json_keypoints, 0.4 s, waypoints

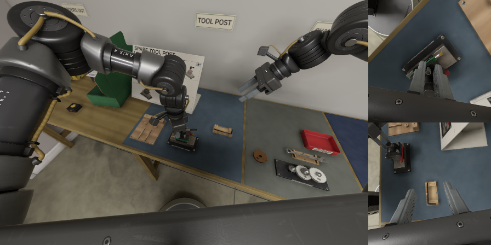R 506 -269 244, 17 55 -82, 96 -29 0, 50. L 432 3 99, -3 0 -100, 97 23 -3, 15. Base. Head -4 51. Camera 126 -6 558, 62 -5 -78, -8 -100 0
{"right": {"points": [485.5, -334.8, 342.3, 472.4, -258.9, 243.9, 539.4, -279.6, 244.0]}, "left": {"points": [434.9, 3.3, 218.6, 448.9, 7.1, 98.2, 414.6, -1.0, 99.1]}, "base": [0.0, 0.0, 0.000], "head": [-0.076, 0.897]}

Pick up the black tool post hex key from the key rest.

{"right": {"points": [484.2, -321.7, 318.2, 481.7, -261.7, 212.2, 523.3, -262.6, 219.2]}, "left": {"points": [436.8, 14.6, 242.6, 468.8, 19.4, 121.8, 400.4, 3.2, 123.5]}, "base": [-0.1, 0.0, -0.001], "head": [-0.077, 0.897]}
